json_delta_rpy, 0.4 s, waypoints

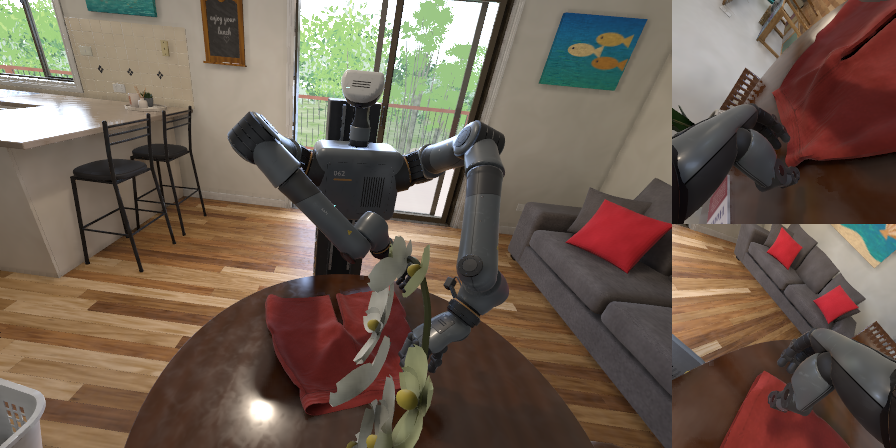R 360 82 789, 0 -1 -100, -13 99 -1, 39, tips 17 19 124, 26 74 125, 6 74 125, -15 75 121. L 642 63 787, 18 -3 -98, -22 97 -7, 39, tips 17 -19 124, 26 -75 124, 6 -74 124, -15 -75 121. Camera 1040 -213 1327, -88 15 -45, 12 99 9

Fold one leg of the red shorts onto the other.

{"right": {"position": {"x": 0.4, "y": 0.7, "z": -25.0}, "thumb": {"thumb_x": -0.1, "thumb_y": 0.3, "thumb_z": 0.0}, "index": {"index_x": 0.1, "index_y": 0.4, "index_z": 0.0}, "middle": {"middle_x": 0.0, "middle_y": 0.8, "middle_z": 0.0}, "ring": {"ring_x": -0.1, "ring_y": -0.2, "ring_z": 0.0}}, "left": {"position": {"x": -3.9, "y": -1.5, "z": -25.3}, "rotation": {"roll": 1.1, "pitch": 0.5, "yaw": -0.7}, "thumb": {"thumb_x": 0.1, "thumb_y": 0.1, "thumb_z": 0.0}, "index": {"index_x": 0.2, "index_y": 0.1, "index_z": 0.0}, "middle": {"middle_x": 0.0, "middle_y": 0.1, "middle_z": 0.0}, "ring": {"ring_x": -0.1, "ring_y": 0.1, "ring_z": 0.0}}}
